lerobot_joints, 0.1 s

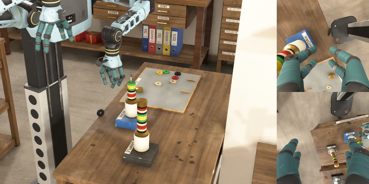R joints 171 81 -138 114 -66 115 123, 343 -379 452, 0 0 -100, 0 100 0, 112, tips 19 -66 131, 19 66 131, -19 66 131, -19 -66 131. L joints 87 7 -103 99 85 -76 79, 361 -66 167, 0 -3 -100, -97 23 -1, 29, tips 19 23 131, 19 -22 131, -19 -23 131, -19 22 131. Torso joints 867. Base. Camera 1265 -1345 953, -45 76 -47, 85 52 1
{"right_j1.pos": 171.0, "right_j2.pos": 80.8, "right_j3.pos": -137.9, "right_j4.pos": 113.9, "right_j5.pos": -66.5, "right_j6.pos": 115.3, "right_j7.pos": 123.4, "right_grip.pos": 100, "right_thumb_x.pos": 18.6, "right_thumb_y.pos": -65.9, "right_thumb_z.pos": 131.1, "right_index_x.pos": 18.6, "right_index_y.pos": 65.8, "right_index_z.pos": 131.2, "right_middle_x.pos": -18.6, "right_middle_y.pos": 65.8, "right_middle_z.pos": 131.2, "right_ring_x.pos": -18.6, "right_ring_y.pos": -65.7, "right_ring_z.pos": 131.2, "left_j1.pos": 87.2, "left_j2.pos": 6.7, "left_j3.pos": -102.6, "left_j4.pos": 98.6, "left_j5.pos": 85.1, "left_j6.pos": -75.7, "left_j7.pos": 79.2, "left_grip.pos": 26, "left_thumb_x.pos": 18.7, "left_thumb_y.pos": 22.6, "left_thumb_z.pos": 131.1, "left_index_x.pos": 18.6, "left_index_y.pos": -22.3, "left_index_z.pos": 131.2, "left_middle_x.pos": -18.6, "left_middle_y.pos": -22.6, "left_middle_z.pos": 131.4, "left_ring_x.pos": -18.6, "left_ring_y.pos": 22.5, "left_ring_z.pos": 131.2, "t1.pos": 866.7, "forward.pos": 0.0, "left.pos": 0.0, "turn_left.pos": 0.0}

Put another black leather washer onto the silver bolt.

{"right_j1.pos": 171.0, "right_j2.pos": 80.8, "right_j3.pos": -137.9, "right_j4.pos": 113.9, "right_j5.pos": -66.5, "right_j6.pos": 115.3, "right_j7.pos": 123.4, "right_grip.pos": 100, "right_thumb_x.pos": 18.6, "right_thumb_y.pos": -65.8, "right_thumb_z.pos": 131.2, "right_index_x.pos": 18.6, "right_index_y.pos": 65.7, "right_index_z.pos": 131.2, "right_middle_x.pos": -18.6, "right_middle_y.pos": 65.7, "right_middle_z.pos": 131.2, "right_ring_x.pos": -18.6, "right_ring_y.pos": -65.7, "right_ring_z.pos": 131.2, "left_j1.pos": 83.6, "left_j2.pos": 2.2, "left_j3.pos": -106.2, "left_j4.pos": 96.3, "left_j5.pos": 81.7, "left_j6.pos": -73.7, "left_j7.pos": 73.3, "left_grip.pos": 25, "left_thumb_x.pos": 18.9, "left_thumb_y.pos": 22.5, "left_thumb_z.pos": 131.1, "left_index_x.pos": 18.6, "left_index_y.pos": -22.3, "left_index_z.pos": 131.2, "left_middle_x.pos": -18.6, "left_middle_y.pos": -22.7, "left_middle_z.pos": 131.4, "left_ring_x.pos": -18.6, "left_ring_y.pos": 22.7, "left_ring_z.pos": 131.2, "t1.pos": 866.8, "forward.pos": 0.1, "left.pos": -0.1, "turn_left.pos": 0.0}
